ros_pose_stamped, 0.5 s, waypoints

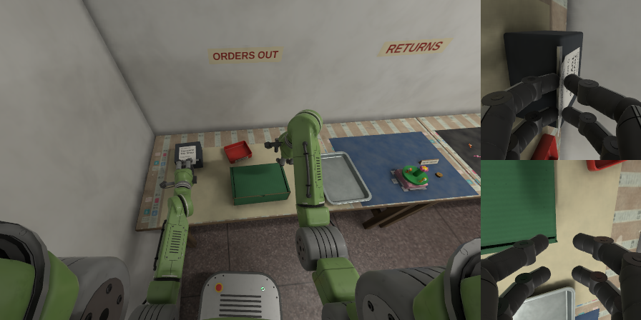R 569 -151 972, 34 5 -94, 93 14 35, 22, tips 18 -19 147, 18 19 147, -18 19 147, -18 -19 147. L 574 252 883, 92 17 -34, 34 6 94, 2, tips 19 10 146, 18 -8 147, -18 -9 147, -18 9 147. Base. Camera 106 2 1570, 59 2 -81, 3 -100 0
right_pose: {position: {x: 0.5690, y: -0.1506, z: 0.9721}, orientation: {x: 0.642, y: 0.746, z: 0.131, w: 0.117}}
right_gripper: {position: 0.0222}
right_thumb: {thumb_x: 0.0183, thumb_y: -0.0187, thumb_z: 0.1468}
right_index: {index_x: 0.0184, index_y: 0.0195, index_z: 0.1465}
right_middle: {middle_x: -0.0184, middle_y: 0.0187, middle_z: 0.1467}
right_ring: {ring_x: -0.0184, ring_y: -0.0189, ring_z: 0.1468}
left_pose: {position: {x: 0.5740, y: 0.2520, z: 0.8835}, orientation: {x: 0.525, y: 0.628, z: 0.443, w: 0.366}}
left_gripper: {position: 0.0023}
left_thumb: {thumb_x: 0.0185, thumb_y: 0.0100, thumb_z: 0.1462}
left_index: {index_x: 0.0184, index_y: -0.0084, index_z: 0.1468}
left_middle: {middle_x: -0.0184, middle_y: -0.0088, middle_z: 0.1469}
left_ring: {ring_x: -0.0184, ring_y: 0.0090, ring_z: 0.1467}
base: {forward: 0.0000, left: 0.0000, turn_left: 0.000}

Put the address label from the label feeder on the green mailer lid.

right_gripper: {position: 0.0223}
right_thumb: {thumb_x: 0.0183, thumb_y: -0.0190, thumb_z: 0.1469}
right_index: {index_x: 0.0184, index_y: 0.0194, index_z: 0.1466}
right_middle: {middle_x: -0.0184, middle_y: 0.0185, middle_z: 0.1469}
right_ring: {ring_x: -0.0184, ring_y: -0.0191, ring_z: 0.1468}
left_pose: {position: {x: 0.5752, y: 0.2521, z: 0.8936}, orientation: {x: 0.526, y: 0.629, z: 0.442, w: 0.364}}
left_gripper: {position: 0.0000}
left_thumb: {thumb_x: 0.0185, thumb_y: 0.0033, thumb_z: 0.1441}
left_index: {index_x: 0.0184, index_y: 0.0028, index_z: 0.1429}
left_middle: {middle_x: -0.0184, middle_y: 0.0024, middle_z: 0.1431}
left_ring: {ring_x: -0.0184, ring_y: -0.0020, ring_z: 0.1429}
base: {forward: -0.0001, left: 0.0000, turn_left: 0.000}
